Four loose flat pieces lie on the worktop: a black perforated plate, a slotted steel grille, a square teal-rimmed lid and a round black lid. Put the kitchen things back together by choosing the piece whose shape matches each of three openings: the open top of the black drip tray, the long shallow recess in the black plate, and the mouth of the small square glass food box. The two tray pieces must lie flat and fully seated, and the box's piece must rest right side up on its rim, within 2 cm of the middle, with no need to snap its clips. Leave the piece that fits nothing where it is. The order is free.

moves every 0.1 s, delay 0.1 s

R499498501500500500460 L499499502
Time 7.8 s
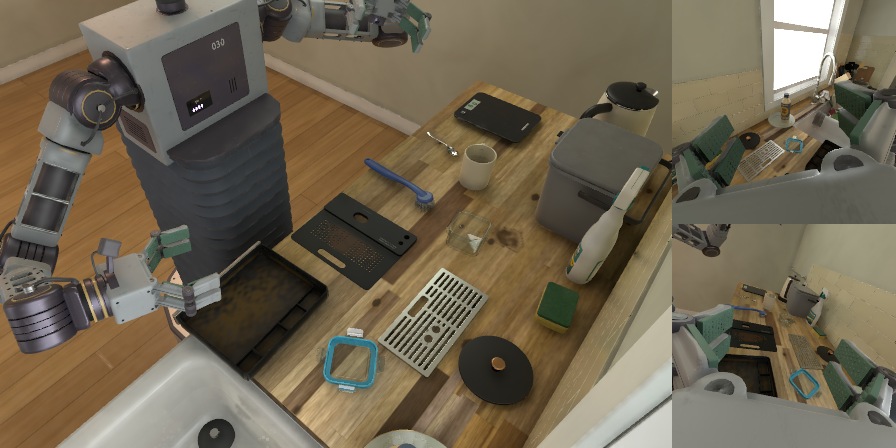C548 R446651367582516555556494418112e339691399 L523599453503514401406466492112e536657584

R499498501510502506460
R500498502525505516460
R500499502535506523460
R499499502538507524460
R500499502537508524465
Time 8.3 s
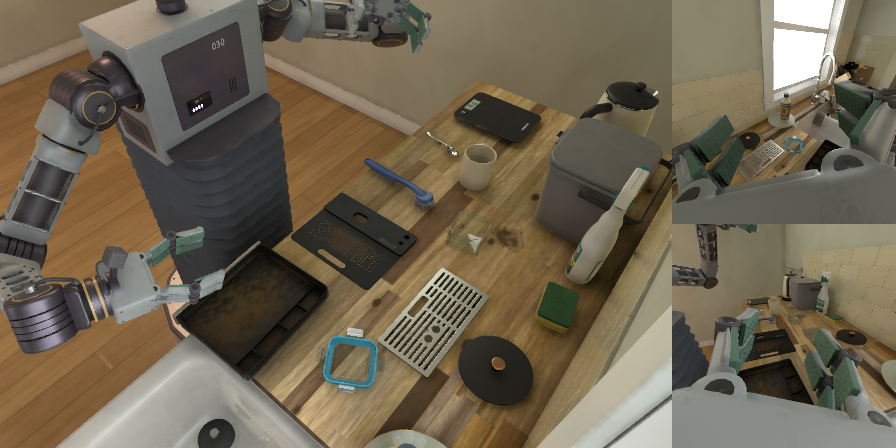C548 R446651367582516555546539420061e335687398 L523599453503514401406466492112e536657584

R508505511523509518500
R518511523505509510500
R525516532494510506500
R528518535491511506500
R529520537490512506500
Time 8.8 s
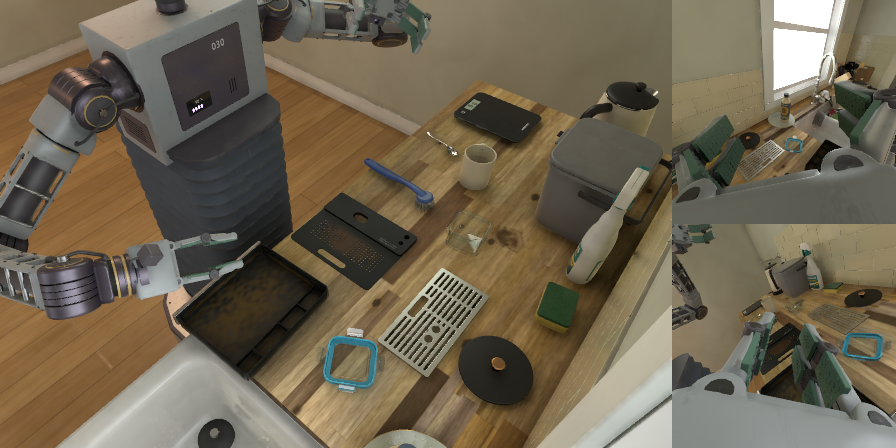C548 R454657376586525544519564426033e326682399 L523599453503514401406466492112e536657584

R529521537490513506500
R527519535491512505500 L500498501
R524516532492510505500e496473486
R522515528492509504500e502471482
R519513525493508504500e507476482
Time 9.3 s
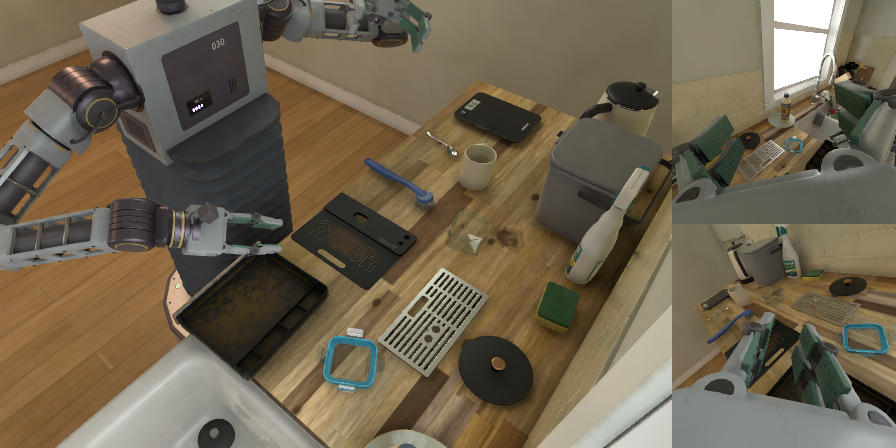C548 R468667394589540521496553415033e320672397 L523599453503514401406466492112e536657584

R516511522494507504500e513488484 L499499501
R514510521494507503500
R515511521494507503500
R517511522494508503500
R518511522494508504500
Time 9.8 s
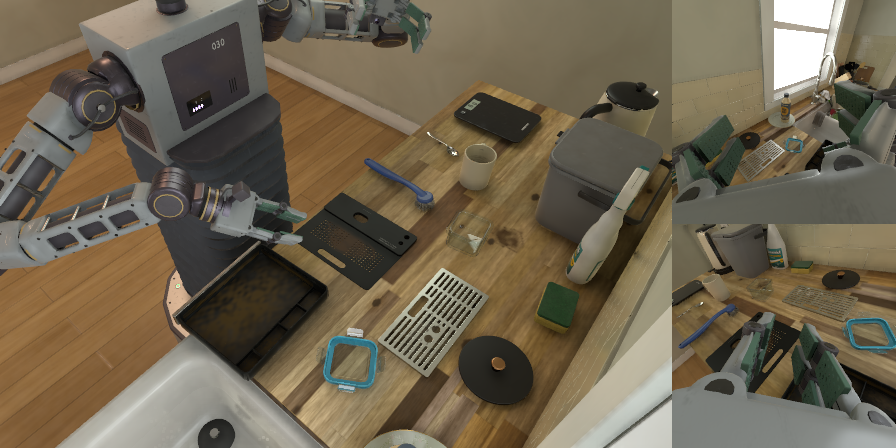C548 R477675405588547504481542411033e328670391 L523599453503514401406466492112e536657584

R519512524493508504500
R521513525493509505500
R521514527493509505500
R518511523494508504500
R510507515496505502500
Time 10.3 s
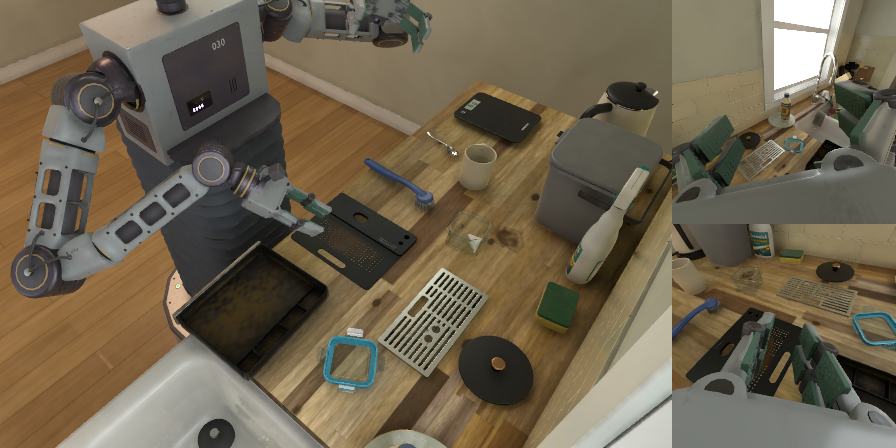C548 R489682419583554484464529411033e353692395 L523599453503514401406466492112e536657584

R505503508498503501500
R503502506499502501500e513499497
R504502506499502501500e513490490
R504503506498502501500e512485486
R505502508498502501500e514479481
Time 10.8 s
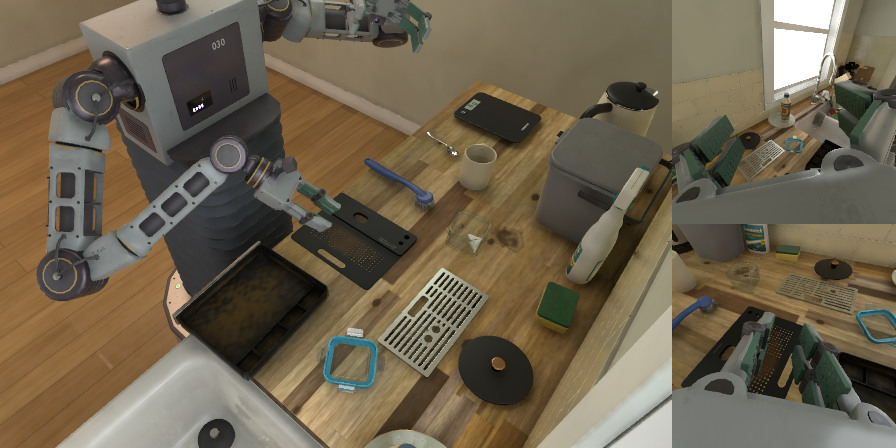C548 R492685424580555477458525412033e364695395 L523599453503514401406466492112e536657584

R505502509499501501500e516471476
R504502506499502502500e516465474
R503503505499502502500e516465477
R503502506499502501500e517467481
R503503507499502501500e519469485
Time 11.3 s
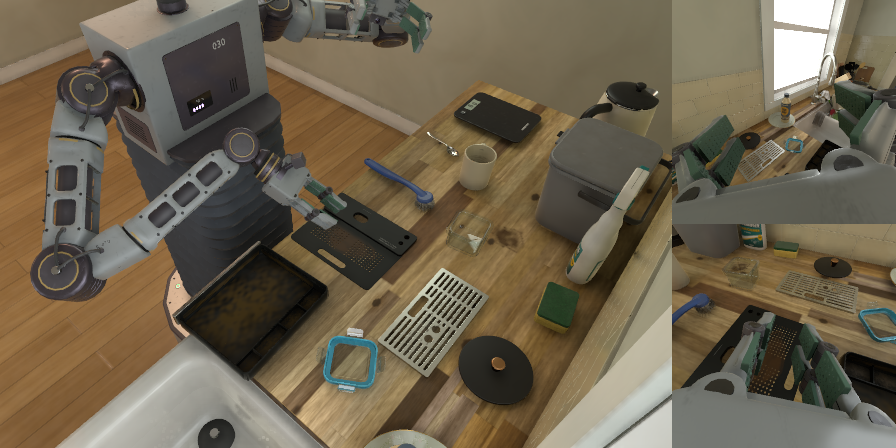C548 R495687427578556472454521413033e372680384 L523599453503514401406466492112e536657584

R505504509498502502500e525468487
R508505510498503502500e531470491
R509506511498504503500e535476496
R509506512497504503500e535483500
R508506512497504502500e533487503
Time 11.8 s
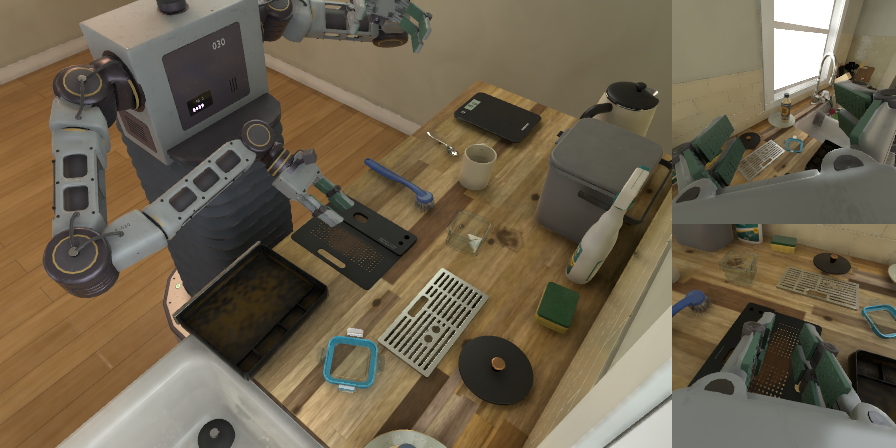C548 R499690432574557465449515416033e386665378 L523599453503514401406466492112e536657584

R508505513497504502500e532491506
R512507517496505503500e541495512
R517511522495507504500e552498521
R518516524494508505500e553501526
R515522521495507504500e544499525
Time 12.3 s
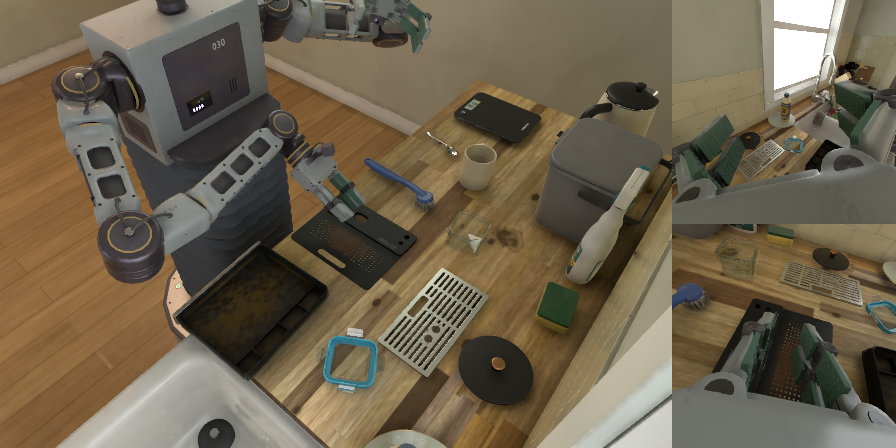C548 R507695441567557453439505421033e408661384 L523599453503514401406466492112e536657584

R510524515497505503500e530500519
R504514507e514501510
Re503500502
hold
R498499500500500500500
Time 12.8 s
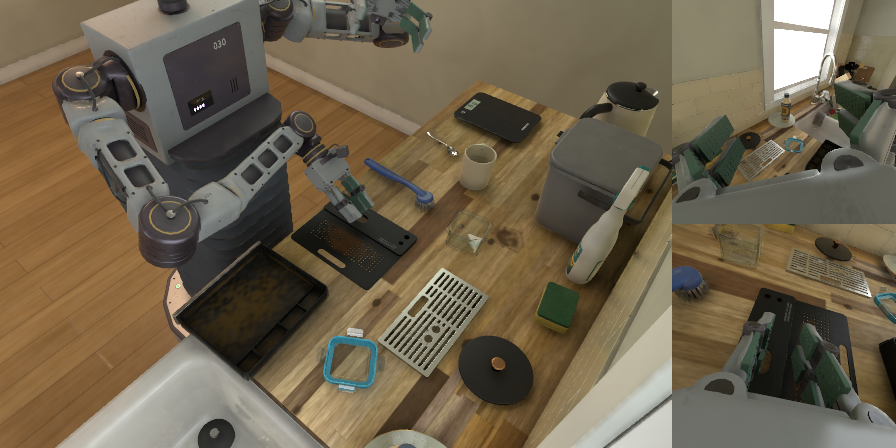C548 R511703446562557446435500424033e421661392 L523599454503514401406466492112e536657584

R499499500
R499500500
R497503498
R496507497e498497498
R497509498e500495498
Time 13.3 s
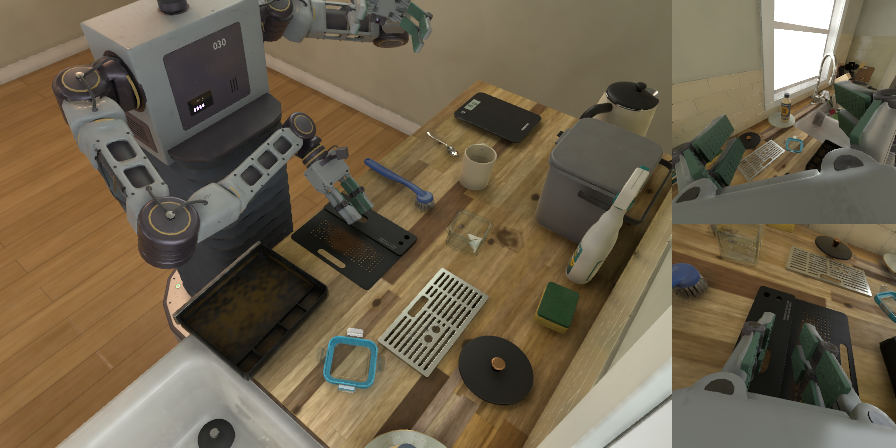C548 R510705446562557446435500424033e421661392 L523599454503514401406466492112e536657584

R498508499e502496500
R499508500e502499501
R499505500e502498501
R499503500e502496500
R498502500e503493500
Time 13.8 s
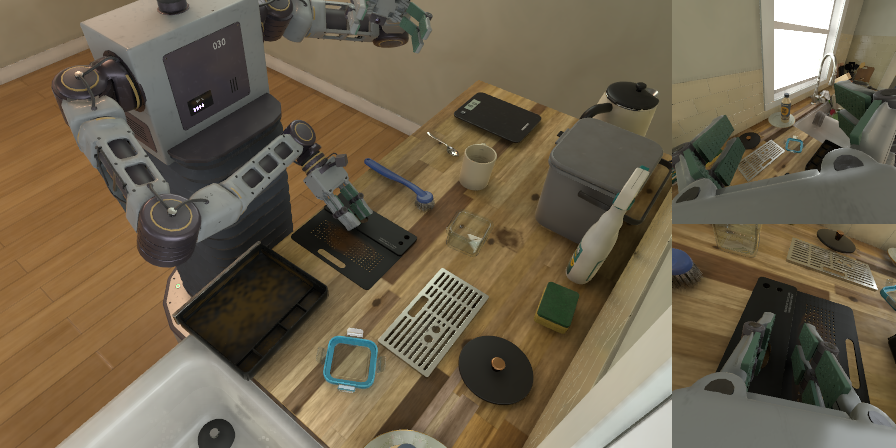C548 R510709446562557446435500424033e422659392 L523599454503514401406466492112e536657584

Re503495501
hold
hold
R499498500500500500467
R499498500
hold
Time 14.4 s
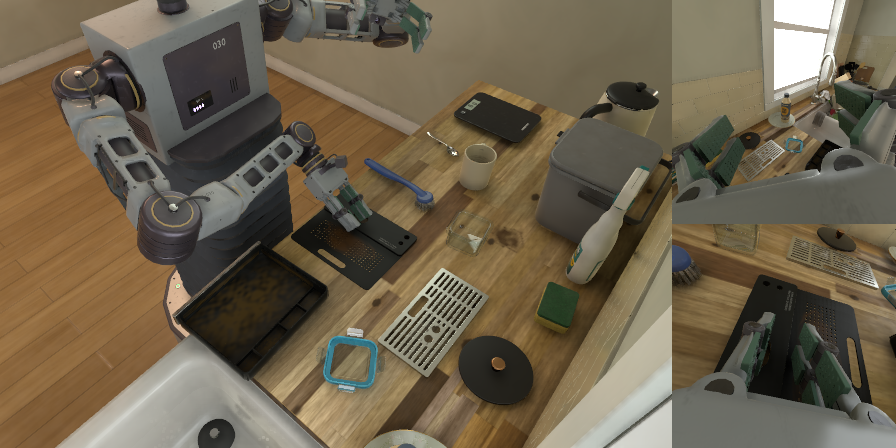C548 R510710446562557446434500425033e423658392 L523599454503514401406466492112e536657584

hold
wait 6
R498497500
R497497500
hold
hold
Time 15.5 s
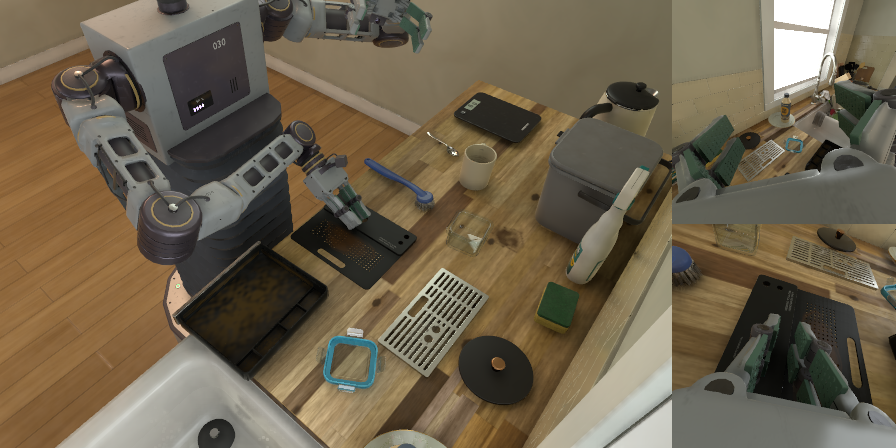C548 R510710446562557446434499424021e423657392 L523599454503514401406466492112e536657584

R499495500
R498482499e504481498
R497468498500502500500e508461496
R492464491501507500500e508455498
R486470484501512500500e505458499
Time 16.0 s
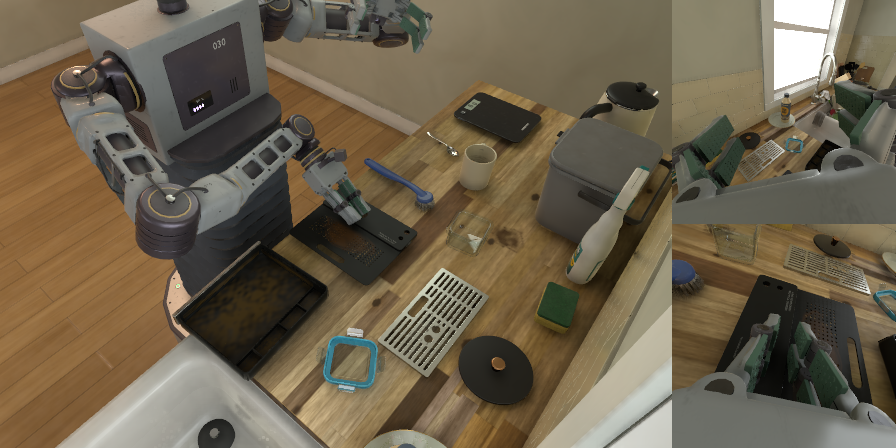C548 R509703445561557446434500425021e424649391 L523599453503514401406466492112e536657584

R482481478500516501500e504464500
R480491475500518501500e503469502
R480495474501519501500e503471504
R480496474501519501500e500472502
R480496474501519501500e500474504
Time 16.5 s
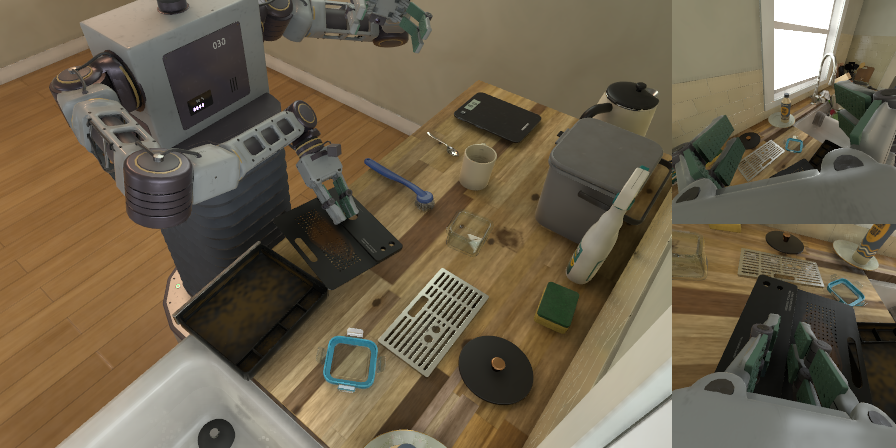C548 R501694434544558431416500446021e426630391 L523599453503514401406466492112e536657584

R479496474501519501500e498473503
R479496474501519501500e498474504
R479496474501519501500e498474505
R479496474501519502500e497475505
R480495474500519501500e496481503
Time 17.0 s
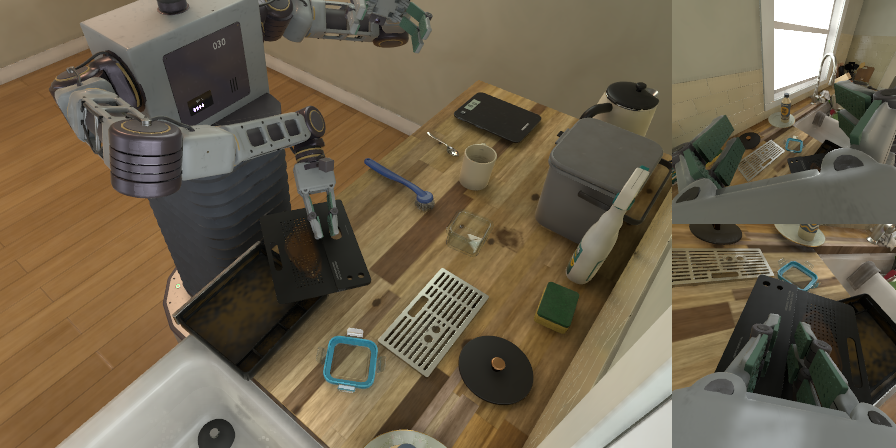C548 R491693420517560422403499478021e424616393 L523599454503514401406466492112e536657584

R480496474500519501500e495484502
R480496474501519501500e494490500
R480495475501519501500e491496495
R479496475501518501500e492494497
R479496475500518501500e493490499
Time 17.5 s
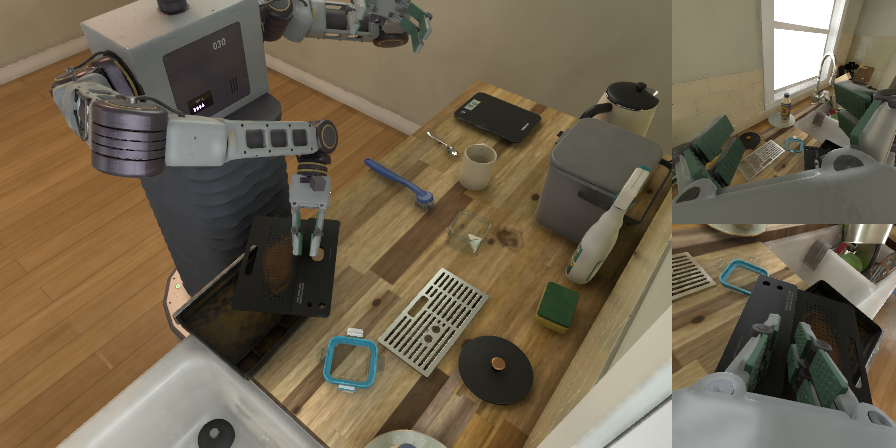C548 R481691406488561422401497513021e420608392 L523599454503514401406466492112e536657584

R480495475500518501500e492495497
R481495476500518501500
R481496476501518501500
R481496477501517500500
R482499478500516500500
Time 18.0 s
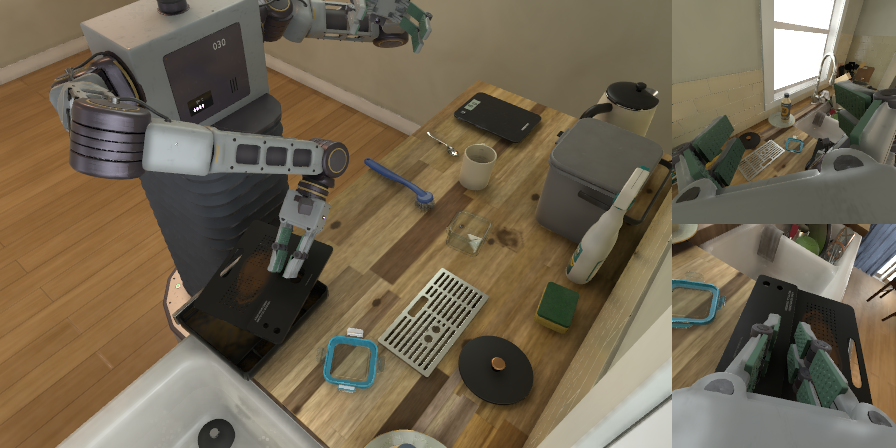C548 R472689392462561431411495544021e415606389 L523599454503514401406466492112e536657584

R486511483500513501500
R490521489500509501500
R494516495
hold
R499499501
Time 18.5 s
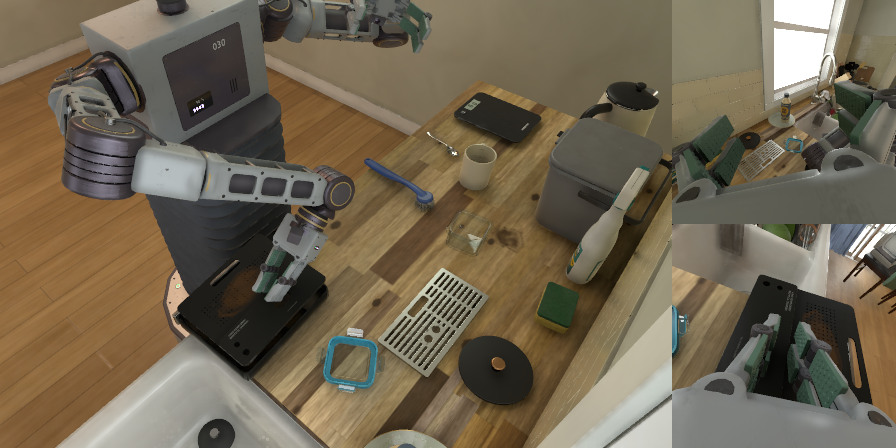C548 R466695384448561440422494562021e412611386 L523599453503514401406466492112e536657584

hold
hold
hold
R498504500500501500500
R497509501
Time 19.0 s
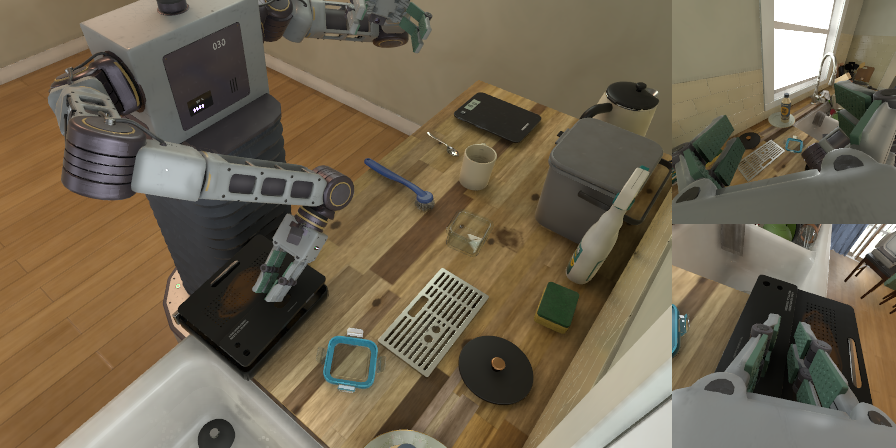C548 R466696384449561440421494561021e412611386 L523599454503514401406466492112e536657584

R498510501
R499507499
R499503497
R499501496
R499500497498500499500
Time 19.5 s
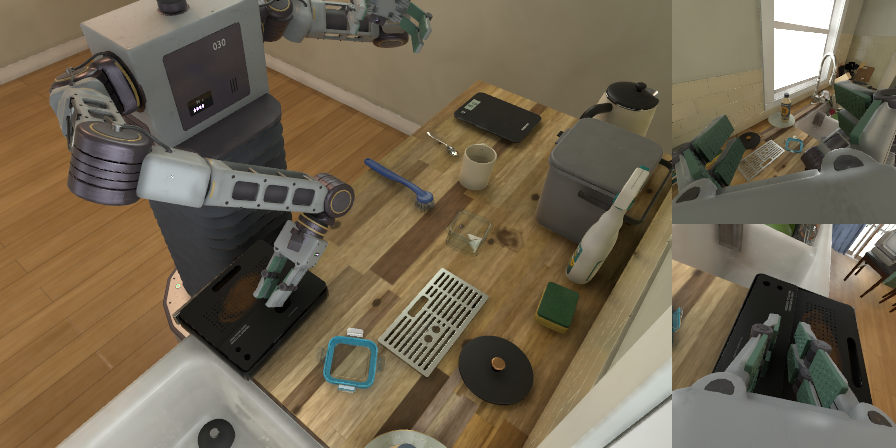C548 R466700384448561440422494562021e414614386 L523599453503514401406466492112e536657584

R498502499497500499500
R498503502496500499500
R498504503496500499500
R499504503496500500500
R499504502497500500500
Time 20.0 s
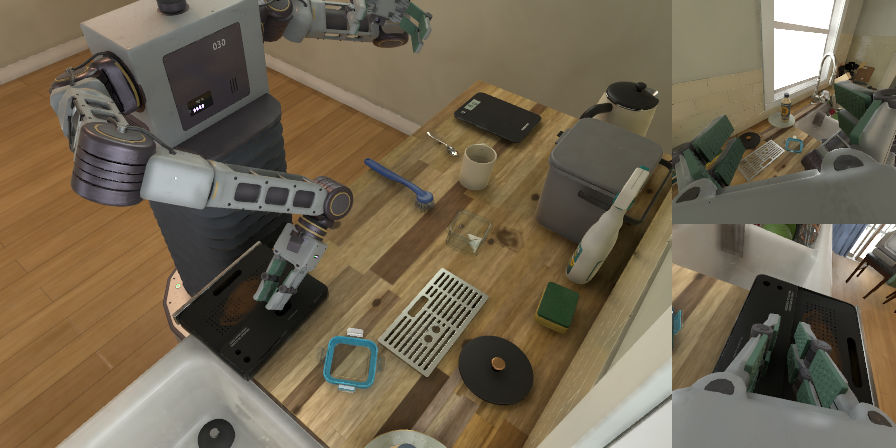C548 R465702384449559437422498562021e415615387 L523599453503514401406466492112e536657584

hold
hold
R498499500
hold
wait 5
R498500500500501500510
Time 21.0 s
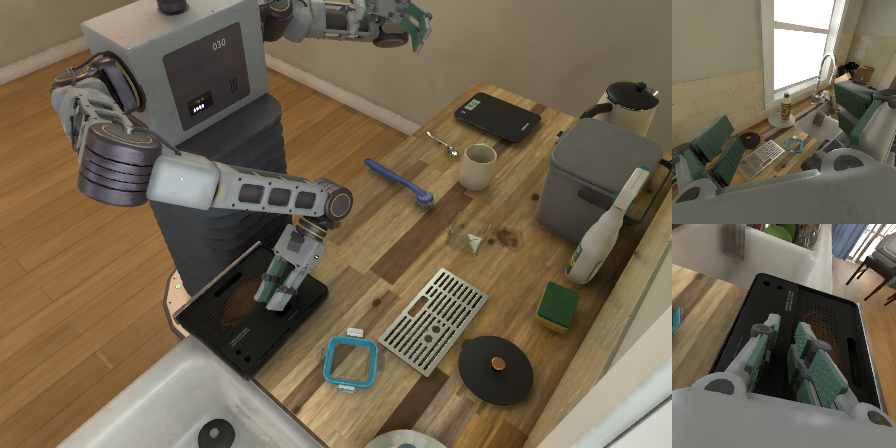C548 R465703384449557435422500562021e416616387 L523599454503514401406466492112e536657584

R498500500500501500507
hold
hold
hold
hold
R499482500
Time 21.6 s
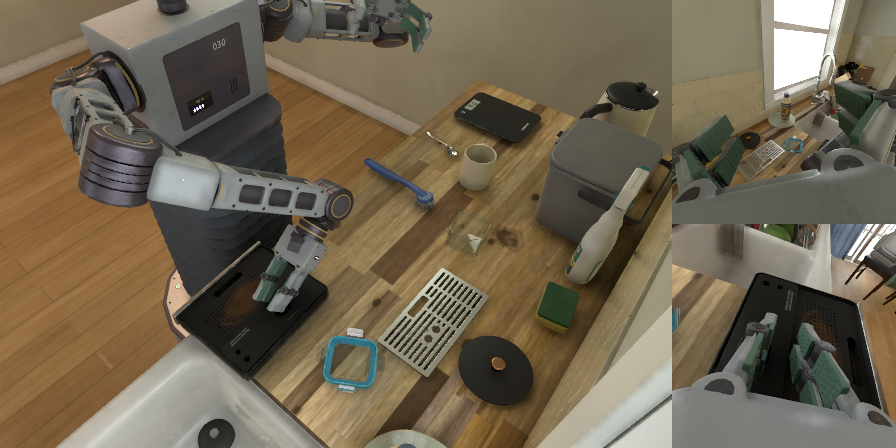C548 R465704384448557436422500563028e417616387 L523599454503514401406466492112e536657584

R499465500
R499456500500500499500e490475502
R498460501502498501490e493470507
R498475500509490511500e501470513
R499491500516481521500e506483511
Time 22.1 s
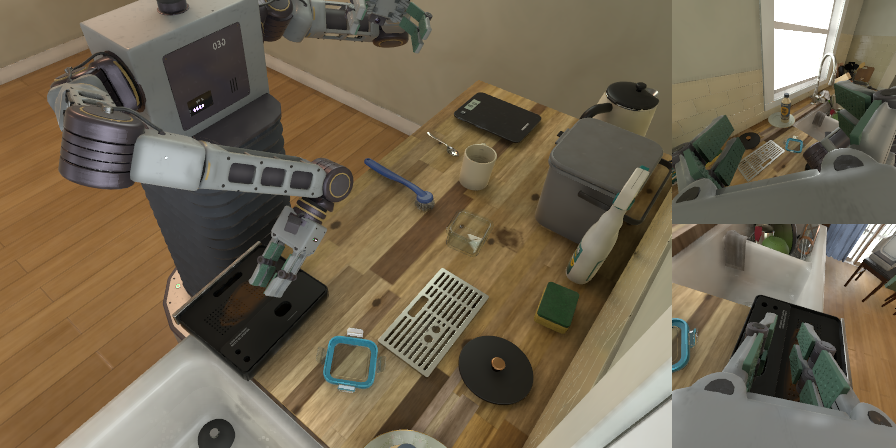C548 R465688384449557436421499562027e412606388 L523599453503514401406466492112e536657584

R504499499517479521500e506495506
R516502496511482510500
R528503493505484500500
R535504493503483496500
R538505493503482495500e506509499
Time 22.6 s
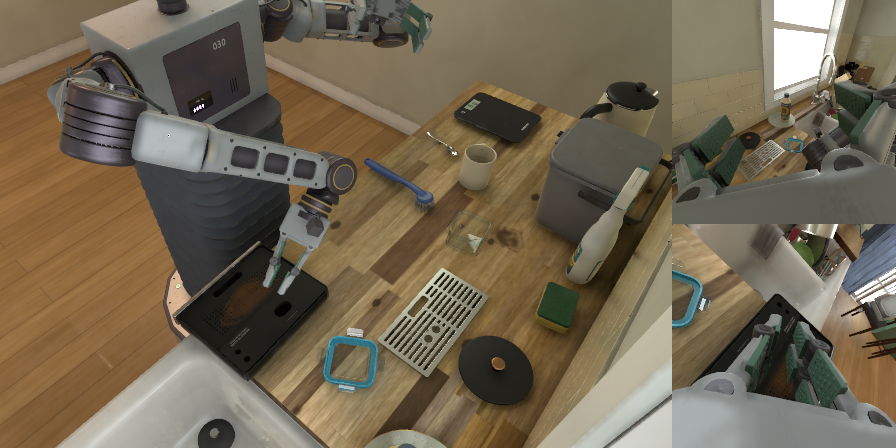C548 R472687383457560432410469530018e415601392 L523599453503514401406466492112e536657584

R539505492503482495500
R540505491503482494500
R541505491504481494500
R541505492504481494500
R541504492503481494500
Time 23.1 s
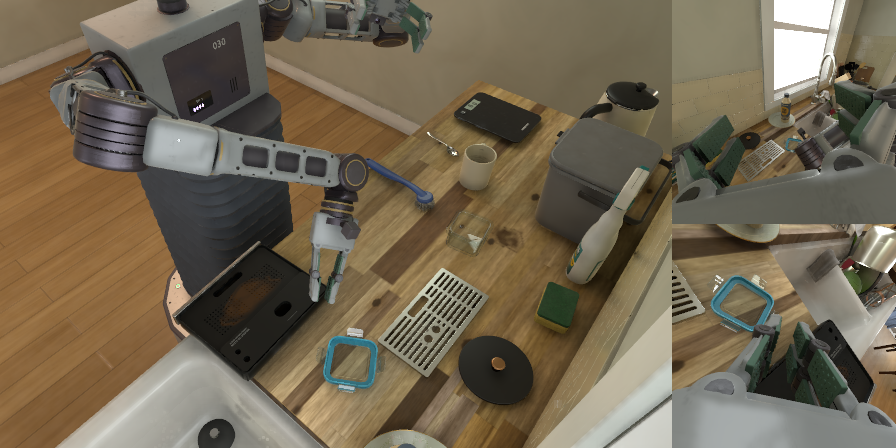C548 R494691379485567427403475497018e417604392 L523599454503514401406466492112e536657584

R541504492503481494500
R541505492504481494500
R541505492504481494500
R541504491504481494500e502510498
R541504492504481494500e504511499
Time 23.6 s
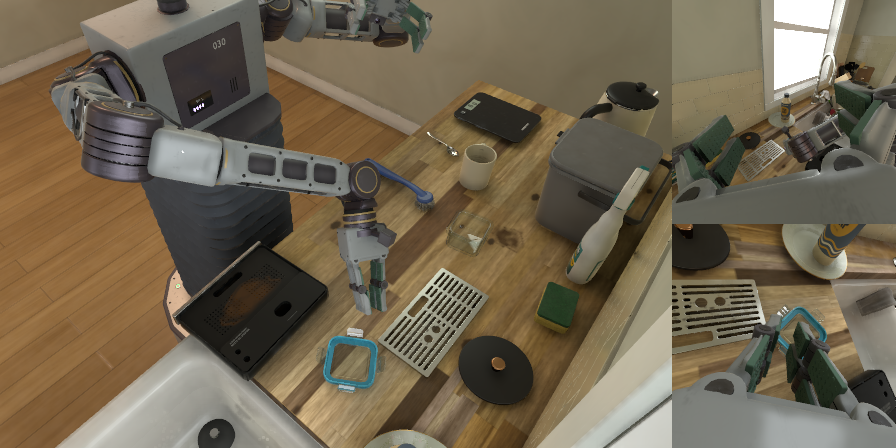C548 R517694375515572432408484464018e419609391 L523599454503514401406466492112e536657584

R540504492504481494500
R539504493503481494500
R538503492503482494500
R534507493504484495500
R527514494503487496500
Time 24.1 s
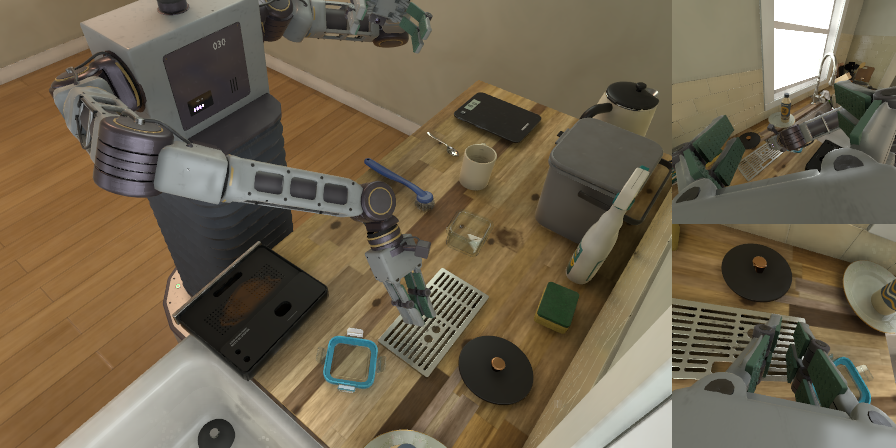C548 R539697371542573446425494434018e421615390 L523599454503514401406466492112e536657584

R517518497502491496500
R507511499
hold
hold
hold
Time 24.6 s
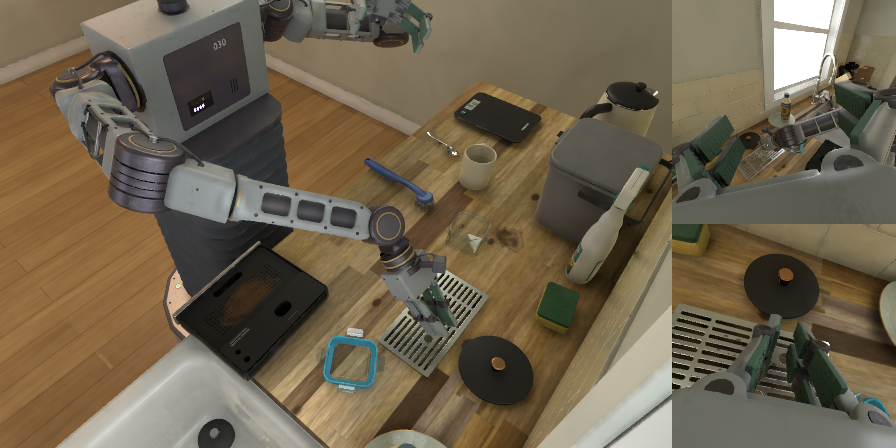C548 R548703369551573455434500425018e423622390 L523599453503514401406466492112e536657584

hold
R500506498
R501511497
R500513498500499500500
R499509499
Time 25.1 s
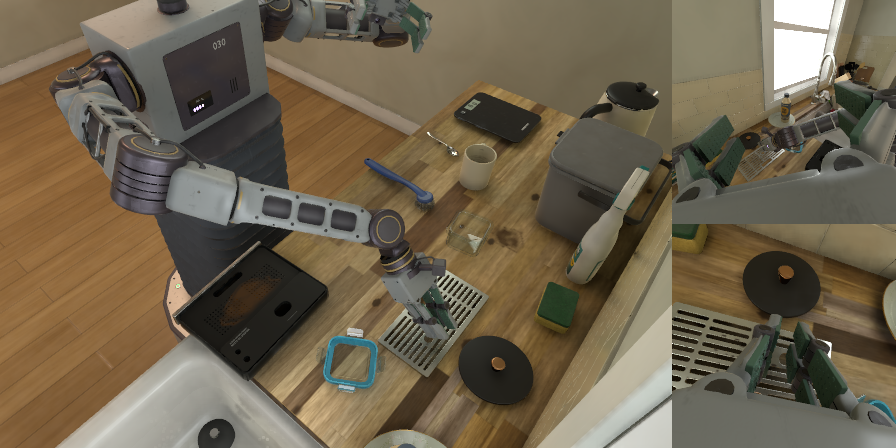C548 R548706369551573455434500425018e424624391 L523599454503514401406466492112e536657584

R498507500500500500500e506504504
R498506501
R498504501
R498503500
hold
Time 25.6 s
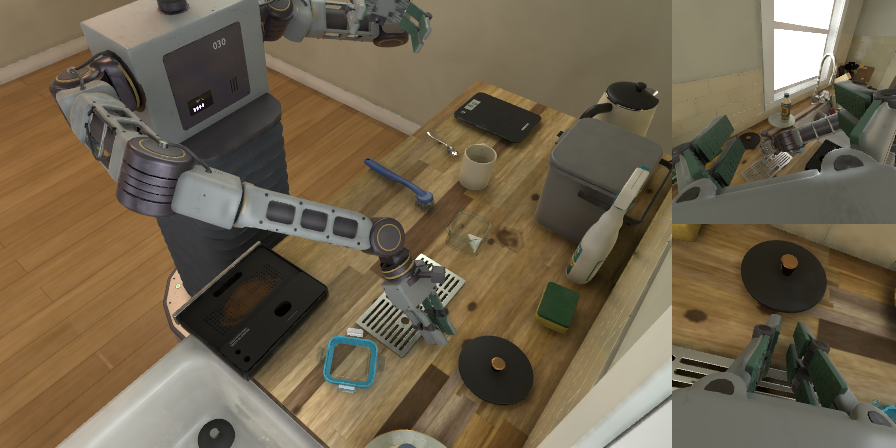C548 R548710369552573455435500424018e426626392 L523599454503514401406466492112e536657584

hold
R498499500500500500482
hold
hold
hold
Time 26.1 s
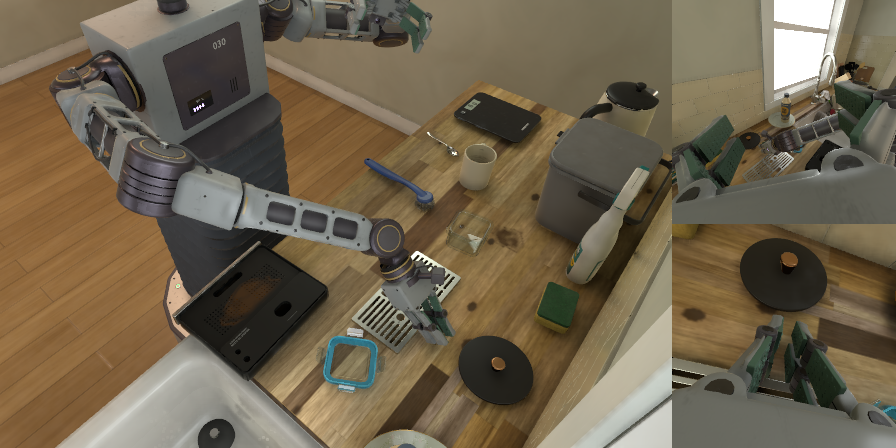C548 R548711368551573455435500424007e426626392 L523599454503514401406466492112e536657584

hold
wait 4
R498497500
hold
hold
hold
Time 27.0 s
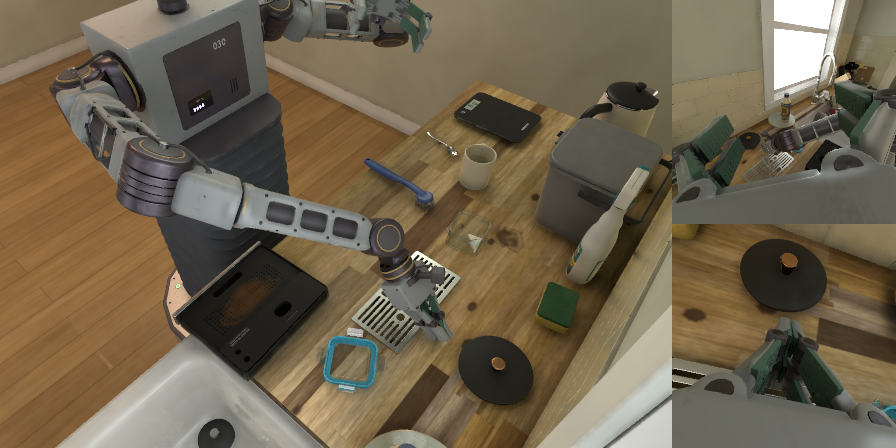C548 R548711368551573455435500424000e425626391 L523599454503514401406466492112e536657584

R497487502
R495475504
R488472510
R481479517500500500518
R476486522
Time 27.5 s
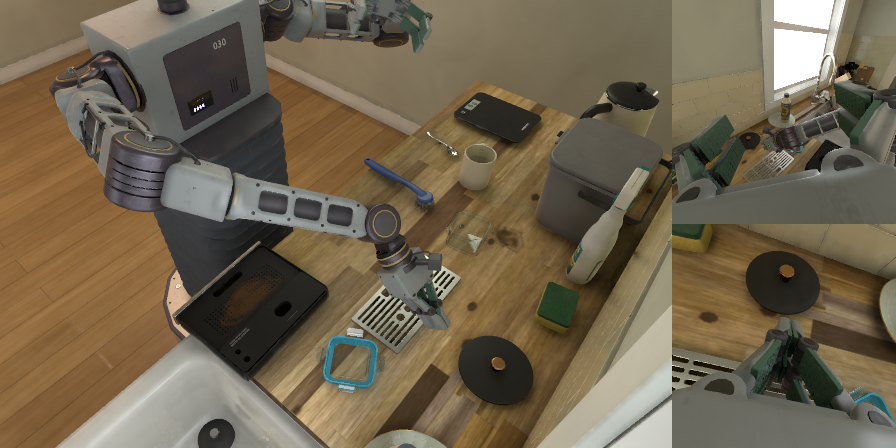C548 R545702372552573455435500424000e422621390 L523599454503514401406466492112e536657584

R476492523e488486496
R480504519
R486513514
R491512507
hold
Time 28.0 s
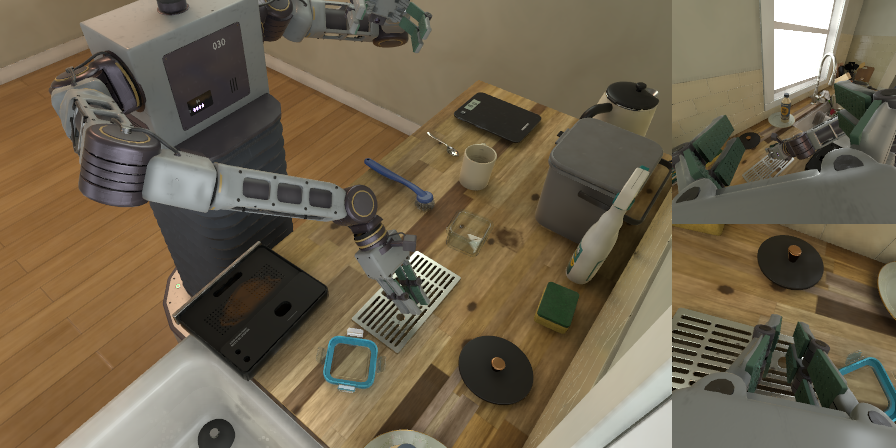C548 R535703381552573455435500424018e416616387 L523599454503514401406466492112e536657584

R498499500
hold
R499499500
R499504500
R499509499
R498510499
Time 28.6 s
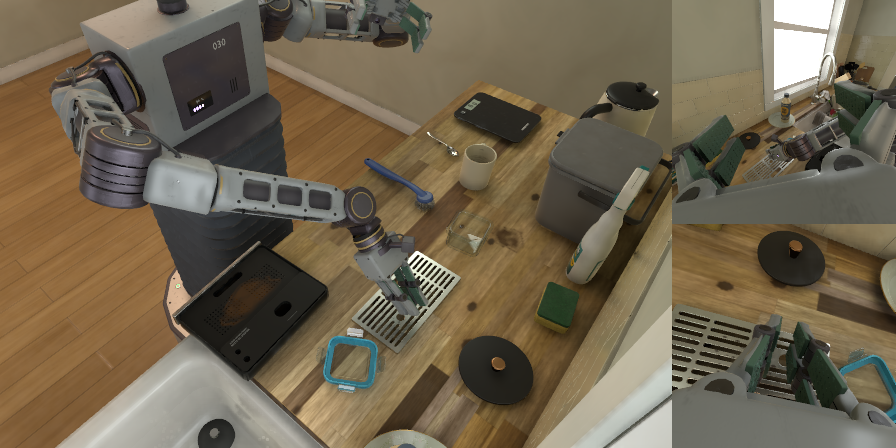C548 R535704381551573455435500424018e417617387 L523599454503514401406466492112e536657584

R498509500
R498508500
R499506500
R499503500
R498502500
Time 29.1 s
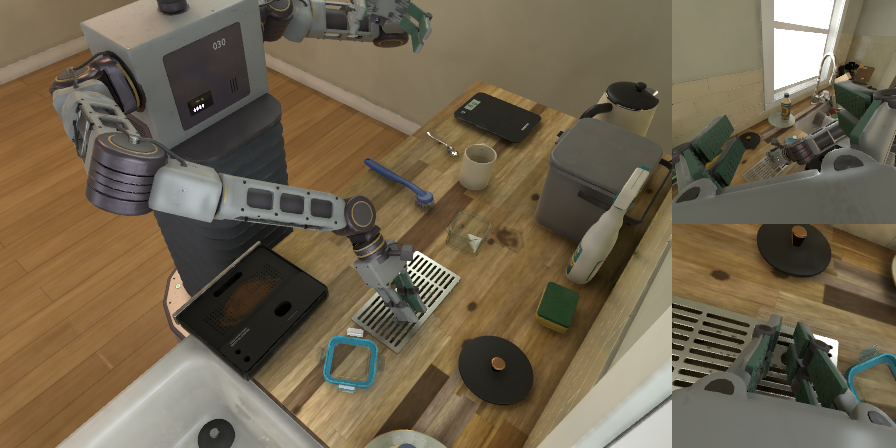C548 R535710381551573455435500424018e418620387 L523599454503514401406466492112e536657584

hold
hold
R498499500500500500482
hold
R499499500
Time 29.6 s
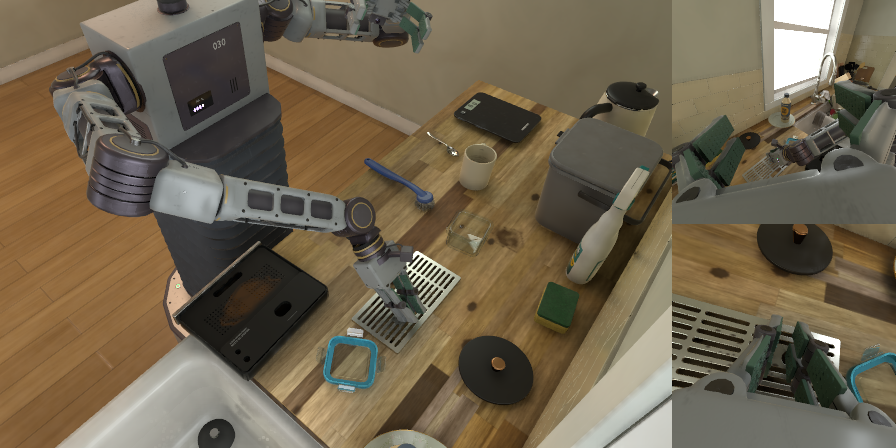C548 R535711381551573455435499424011e418621387 L523599454503514401406466492112e536657584

hold
hold
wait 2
R499482500
R498464500e493482500
R495451500e487475499
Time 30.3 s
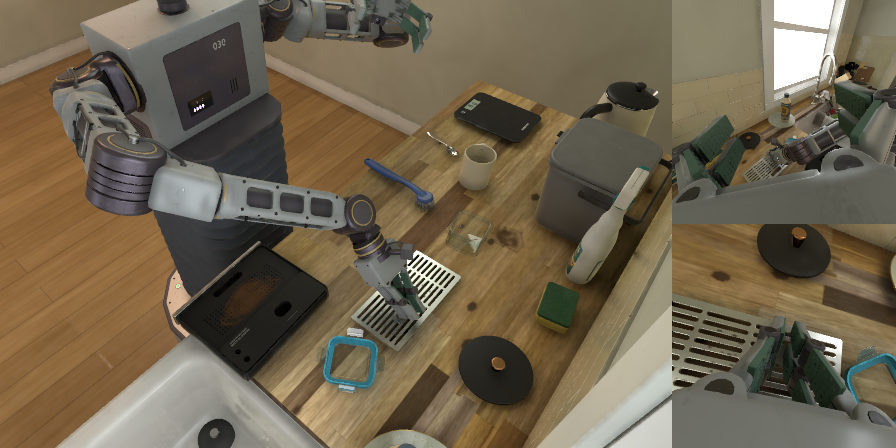C548 R535707381551573455435499424010e417620387 L523599453503514401406466492112e536657584

R489449501501500500500e484475498
R478452500e475476495
R467458500501500500500e466478492
R456472500501499500500e458485488
R449482500502499500500e453490487
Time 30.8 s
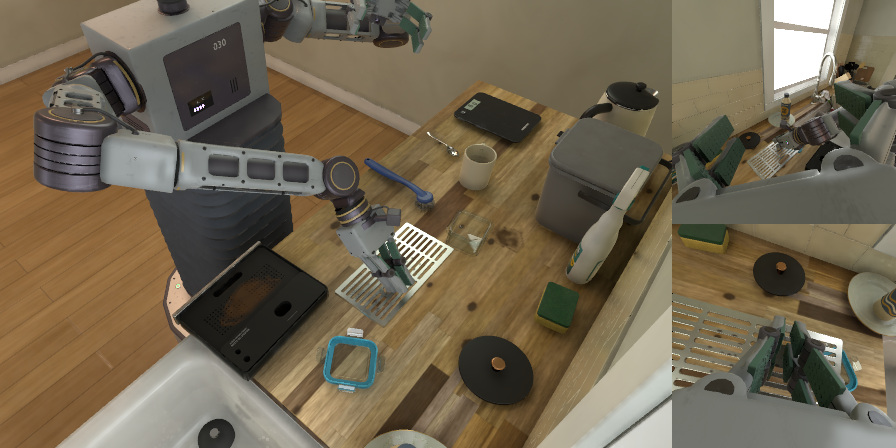C548 R525684381552573456435500424010e405606384 L523599454503514401406466492112e536657584

R444492499e451496488
R443497500502500501500e450501490
R443500500502499502500e449505492
R444500500e447506495
R444500500502500501500
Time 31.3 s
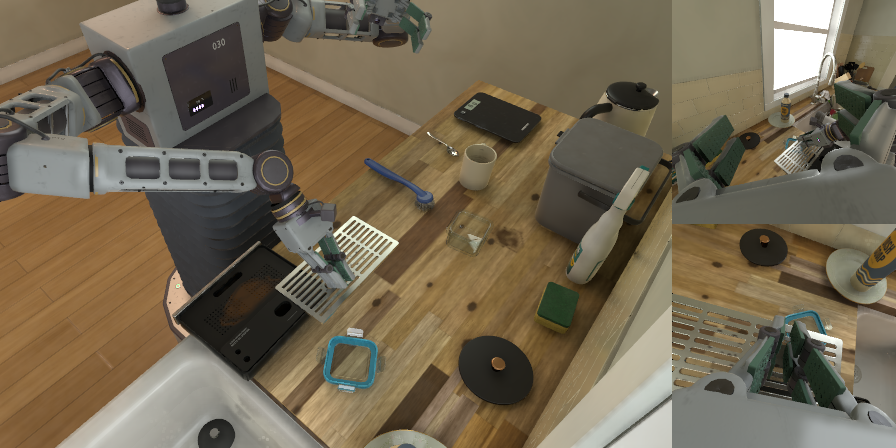C548 R496681380552575459436502423010e377604378 L523599453503514401406466492112e536657584

R444499500502500501500
R447499500
R451499501501499501500e448521507
R456500501
R460501500501500501500
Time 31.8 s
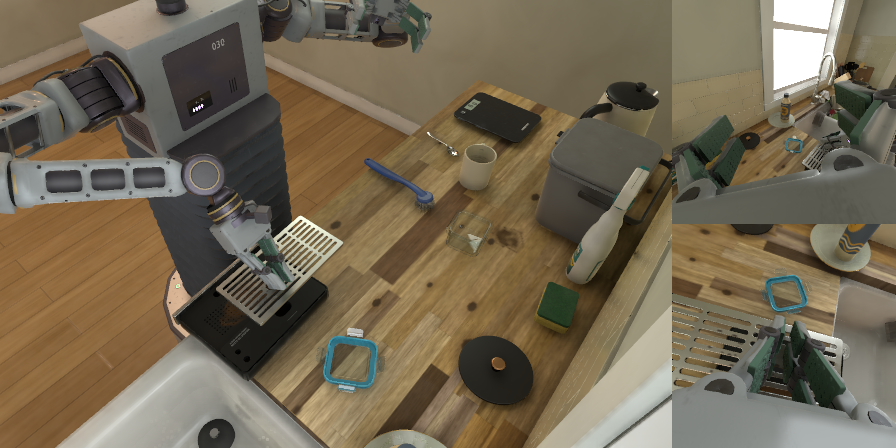C548 R468681380552577462438503422010e346613378 L523599453503514401406466492112e536657584

R463503500502500501500e459530513
R465510501
R467521501
R473530501
R484534501501500500500
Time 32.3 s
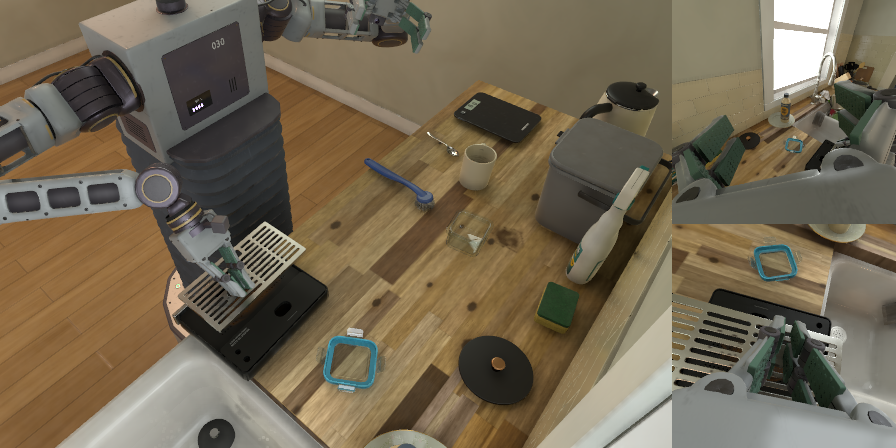C548 R450688380551578463438504422010e323632386 L523599453503514401406466492112e536657584

R493530501
R497516501
R499503501
hold
hold
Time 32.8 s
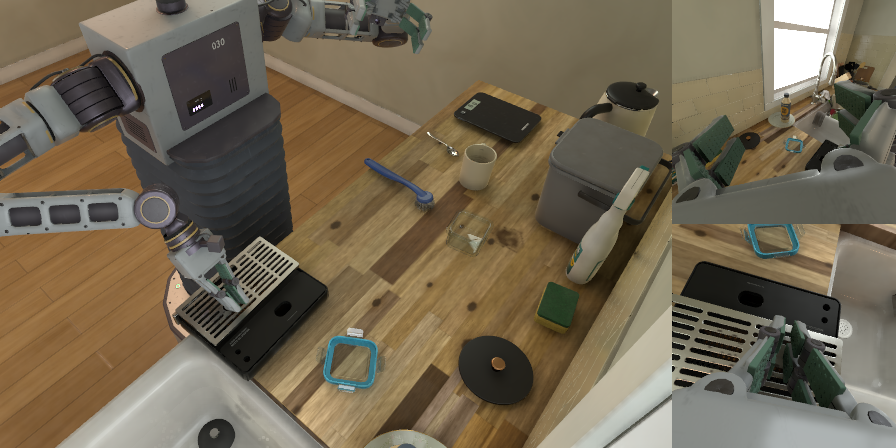C548 R447698379551578464438504422010e319638389 L523599453503514401406466492112e536657584

hold
hold
R501498502
hold
hold
hold
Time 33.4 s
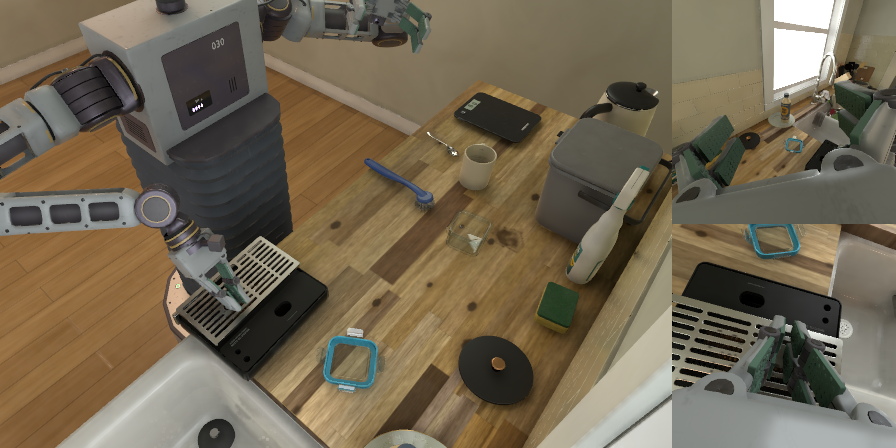C548 R447698380551578464438504422010e319637388 L523599453503514401406466492112e536657584

R498500501502500501500
R498503501504500502500
R499505501503500501500
R499505501
R499505500
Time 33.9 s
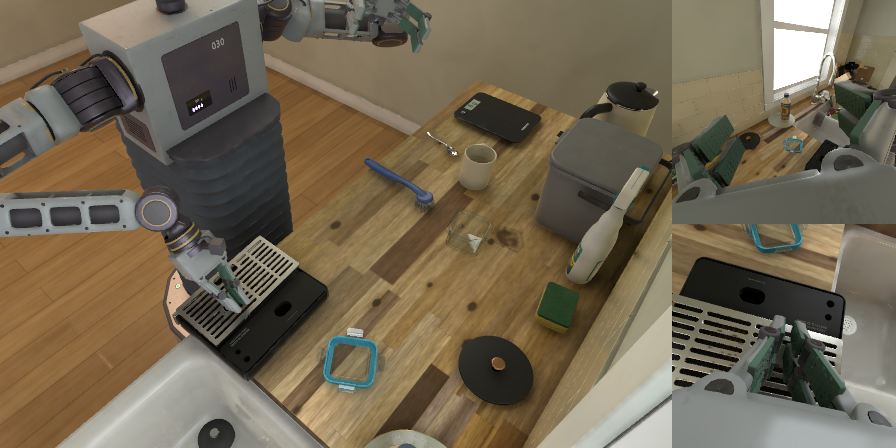C548 R447700380549580467438506422010e320637388 L523599453503514401406466492112e536657584

R499504500
R499502499501500500500
R499500497
R499499498499500499500
R499500500497500499500
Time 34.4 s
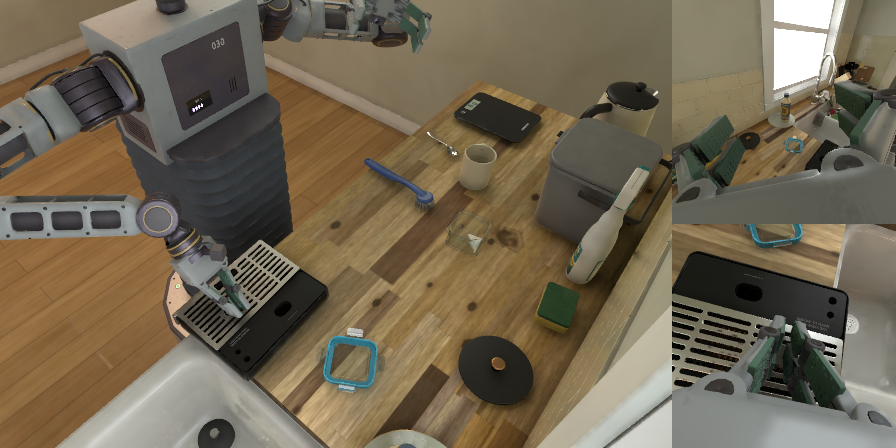C548 R447703379549580467438506422010e320637388 L523599453503514401406466492112e536657584

R499501502496500498500
R499501503496501498500
R498502503496500498500
R499502503497500499500
hold
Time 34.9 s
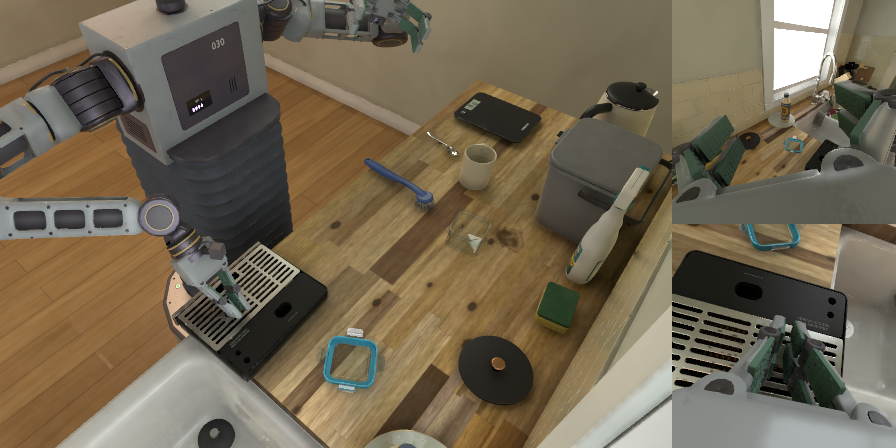C548 R447704379552576462438503422010e320637388 L523599453503514401406466492112e536657584

hold
hold
R499499501500500500510
R499499501500500500506
hold
